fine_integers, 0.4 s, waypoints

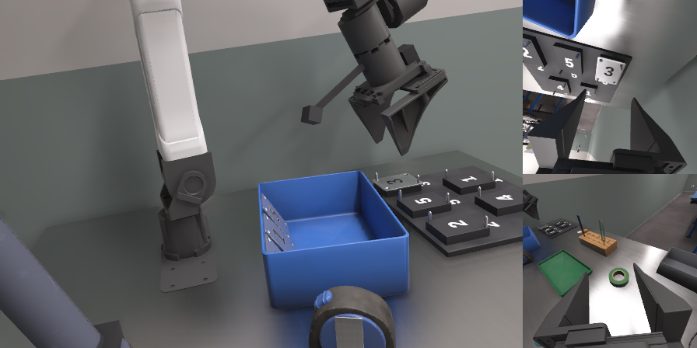R 309 -385 133, 71 64 -28, 69 -72 9, 75. L 390 346 88, 43 0 -90, -4 100 -1, 75. Camera 99 -251 293, 14 93 -34, 97 -19 -12
30909,-38496,13348,-20615,-9153,-15980,7500,38963,34627,8762,-573,26975,-63,7500

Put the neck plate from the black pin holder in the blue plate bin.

30910,-38492,13348,-20614,-9154,-15979,7500,38989,33908,2973,-87,27516,14,7500
